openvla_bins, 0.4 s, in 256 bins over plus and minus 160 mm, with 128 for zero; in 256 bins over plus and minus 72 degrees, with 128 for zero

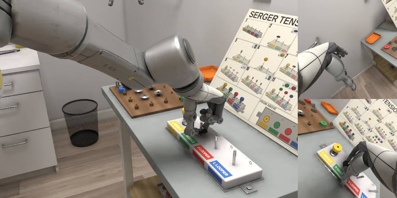R 123 76 710, 3 91 41, 78 -28 56, 10, tips 17 32 122, 18 70 123, 7 48 73, -11 44 64. L -91 -388 1197, 4 91 41, -97 13 -20, 104, tips 9 10 133, 25 -112 135, 6 -113 135, -11 -113 131. Base. Camera 1222, -4 -91 -41

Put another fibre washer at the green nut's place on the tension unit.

128 132 130 128 128 128 17 128 128 128 128 128 128 128 128 128 128 128 129 128 128 128 128 128 128 255 128 128 128 128 128 128 128 128 128 128 128 128 128 128 128
